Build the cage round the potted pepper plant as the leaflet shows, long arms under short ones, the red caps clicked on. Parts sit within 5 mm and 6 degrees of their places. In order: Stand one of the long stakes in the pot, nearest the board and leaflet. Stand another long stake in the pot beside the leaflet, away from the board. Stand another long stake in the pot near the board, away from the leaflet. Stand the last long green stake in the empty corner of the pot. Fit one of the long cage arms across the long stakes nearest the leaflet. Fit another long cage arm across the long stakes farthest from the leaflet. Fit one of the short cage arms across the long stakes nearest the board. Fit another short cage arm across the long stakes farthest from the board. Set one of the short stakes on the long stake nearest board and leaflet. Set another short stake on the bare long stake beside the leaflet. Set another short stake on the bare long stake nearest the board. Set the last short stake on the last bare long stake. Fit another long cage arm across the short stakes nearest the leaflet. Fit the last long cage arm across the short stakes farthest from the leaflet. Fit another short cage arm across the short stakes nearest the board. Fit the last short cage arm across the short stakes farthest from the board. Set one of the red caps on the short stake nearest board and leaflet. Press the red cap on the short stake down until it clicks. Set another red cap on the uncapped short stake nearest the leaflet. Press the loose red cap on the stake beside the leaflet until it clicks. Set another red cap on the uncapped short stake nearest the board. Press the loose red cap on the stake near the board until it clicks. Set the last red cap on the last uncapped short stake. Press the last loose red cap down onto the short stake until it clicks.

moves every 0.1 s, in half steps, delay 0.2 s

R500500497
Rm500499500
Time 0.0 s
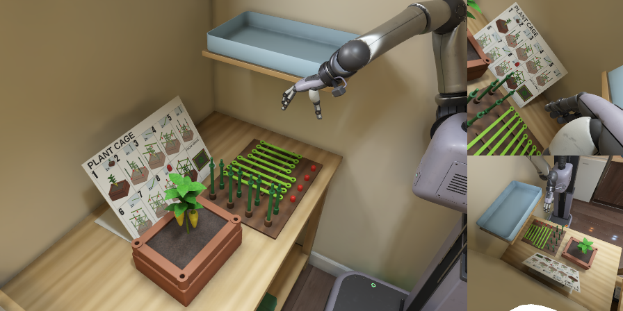C541 R547632451500600500411500546081t513490603i518589604m503590605r489590602e634575477

Ri498500500m500484499r500491501
Ri496500500m500463488r500464495
R500498500i496500500m501452468r502446473
Ri497500500m502462463r502455456
Rm502482471r502477459
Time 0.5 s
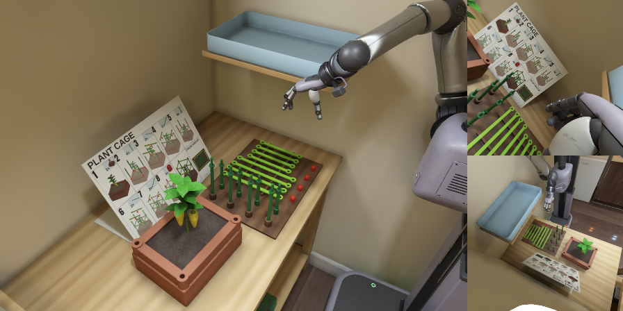C541 R547632451500600500411500546074t513490603i515589604m503564600r489568602e634575477

hold
Rm500498494r500500493
Rm500500496r500500497
B500502500
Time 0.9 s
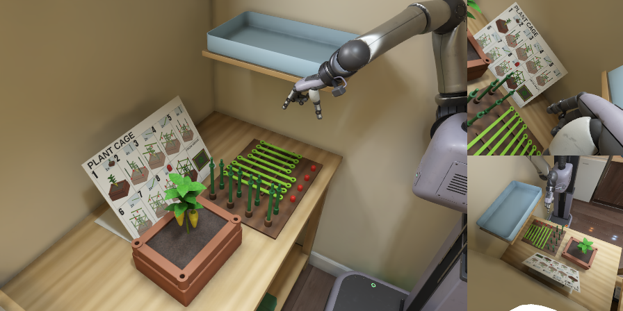C541 R547632451500600500411500546061t513489603i513589604m505536566r491533557e634575477

B500509499
B500518498
B500528498
R497500490 B500536498
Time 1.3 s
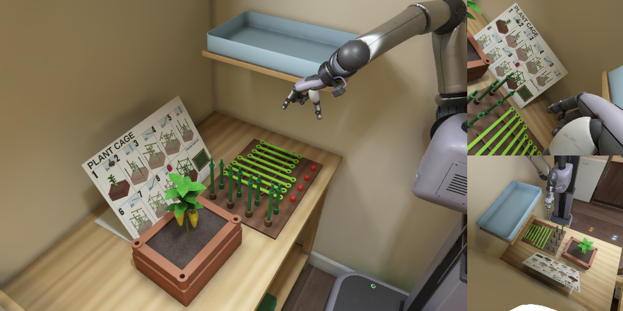C541 R546632449500600499411500546061t513489603i513589604m505537563r491533556e633575474

B501545497
B501552496
B501558495
B501563495
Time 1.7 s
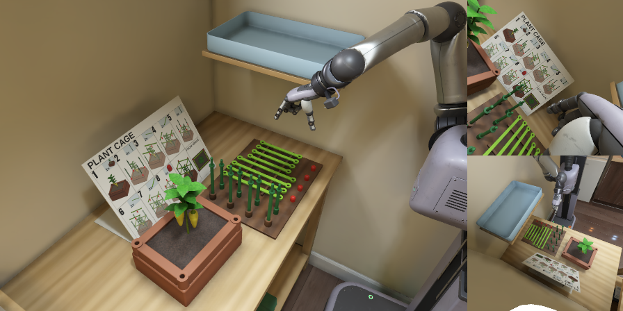C541 R538632434500600500412500547061t513489603i513589604m505537563r491533556e625575458

B501567494
B501570494
B501572494
B501573494
